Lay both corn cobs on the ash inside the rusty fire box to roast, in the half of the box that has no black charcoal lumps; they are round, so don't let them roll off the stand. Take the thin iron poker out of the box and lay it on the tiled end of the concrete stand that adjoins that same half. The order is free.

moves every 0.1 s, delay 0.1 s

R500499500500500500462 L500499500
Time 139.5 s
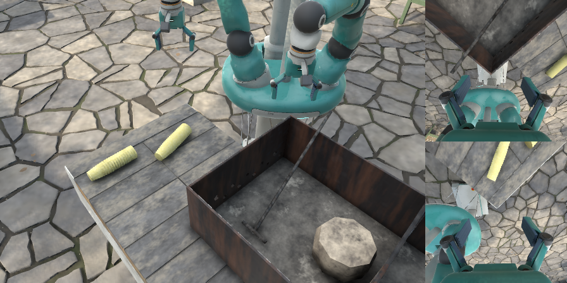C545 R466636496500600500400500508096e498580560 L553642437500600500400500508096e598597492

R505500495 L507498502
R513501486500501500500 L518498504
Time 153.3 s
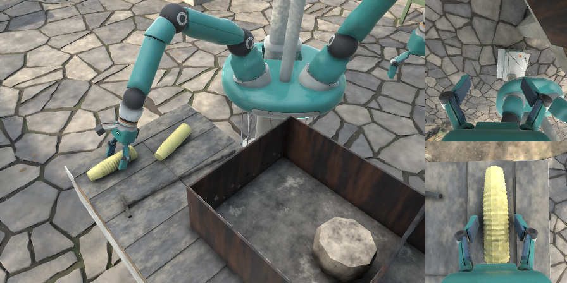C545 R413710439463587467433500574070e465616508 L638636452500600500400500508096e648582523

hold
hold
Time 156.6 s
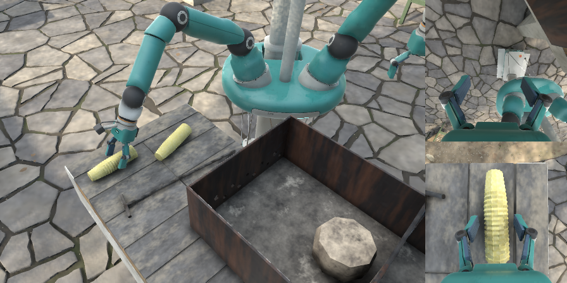C545 R414709440464587466431500573070e466616509 L638636452500600500400500508096e648582523

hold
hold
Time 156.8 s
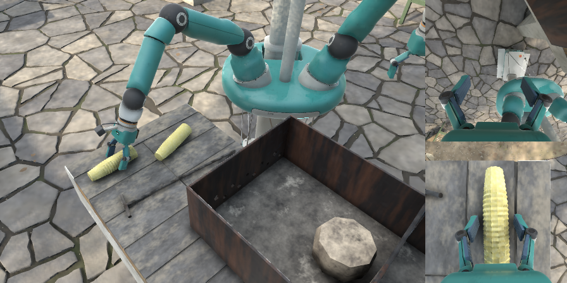C545 R414710440464587466431500573070e465616508 L638636452500600500400500508096e648582523

hold
R500499500500500500470
hold
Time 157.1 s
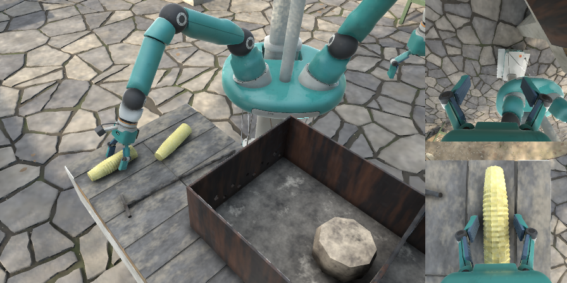C545 R414710440464587466431500573070e465616508 L638636452500600500400500508096e648582523

hold
hold
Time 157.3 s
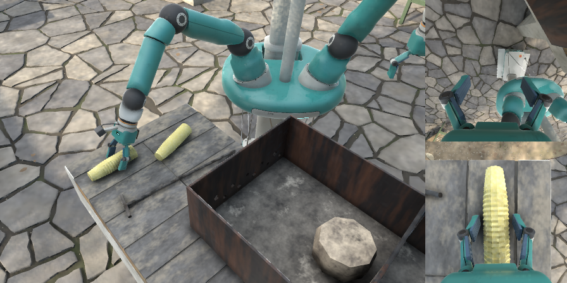C545 R414710440464587466431500573053e465616508 L638636452500600500400500508096e647582523

hold
hold
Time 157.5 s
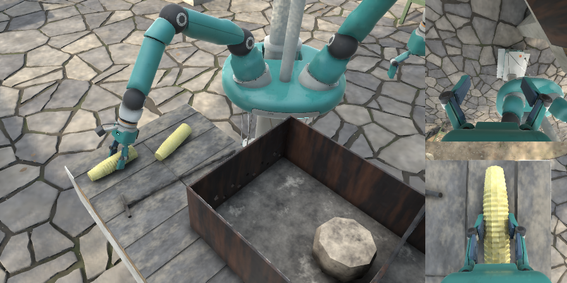C545 R414710439464587466431500573042e465616508 L638636452500600500400500508096e647582523

R500492501
R500481501
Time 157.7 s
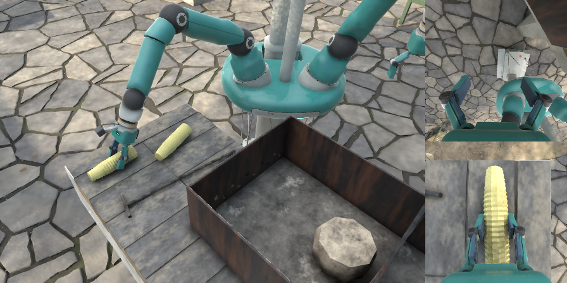C545 R414710440464587466431500573041e465616509 L638636452500600500400500508096e647582523

R500472500500500500497
R501470500
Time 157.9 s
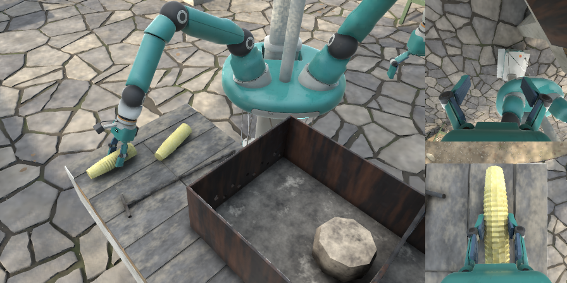C545 R414704440464587466431500573041e467613510 L638636452500600500400500508096e648582523

R500478500
R500489500
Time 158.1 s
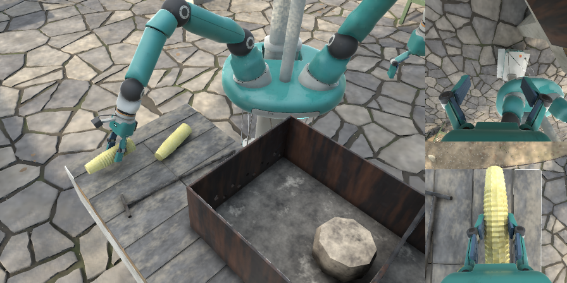C545 R414699439464587466431500573041e468611511 L638636452500600500400500508096e648582523

hold
R500498501
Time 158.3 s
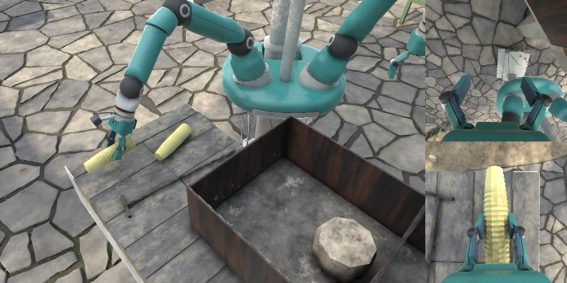C545 R414699439464587466431500573041e468611511 L638636452500600500400500508096e648582523

hold
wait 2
R509489496
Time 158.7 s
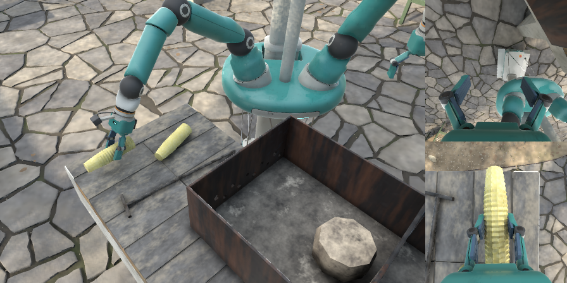C545 R414699440464587466431500573041e468611511 L638636452500600500400500508096e647582523

R519480492
R530472487
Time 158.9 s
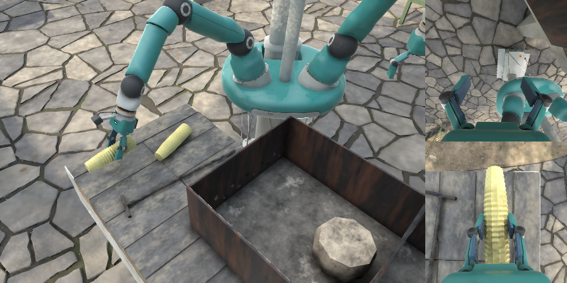C545 R417695438464587466431500573041e470608511 L638636452500600500400500508096e647582523

R538470484
R541469481
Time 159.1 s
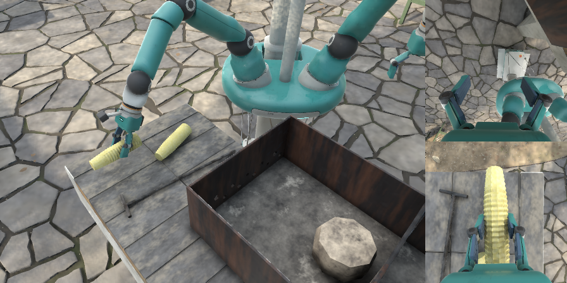C545 R425689434464587466431500573041e474604511 L638636452500600500400500508096e647582523

R542470480
R543471481
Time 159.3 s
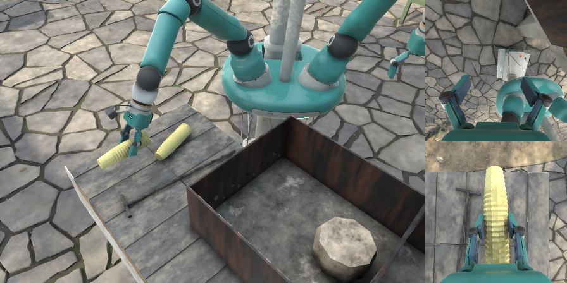C545 R434683429464587466431500573041e478601510 L638636452500600500400500508096e647582523

R543471481
R543471481
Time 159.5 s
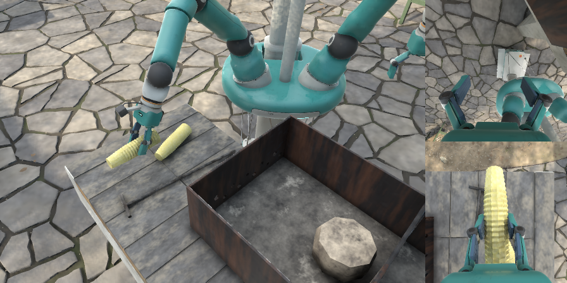C545 R444677425464587466431500573041e483599509 L638636452500600500400500508096e647582523

R544472480
R544474480
